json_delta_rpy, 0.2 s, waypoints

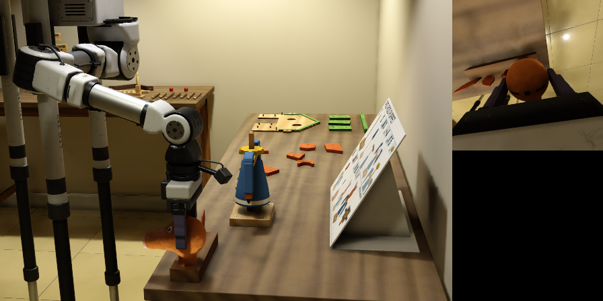R 533 -454 91, -1 0 -100, 1 -100 0, 78. Base. Camera 845 -1643 594, -18 95 -26, 98 18 -2

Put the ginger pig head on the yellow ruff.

{"arm": {"position": {"x": 0.0, "y": 0.0, "z": 16.0}, "grip": 0.68}}
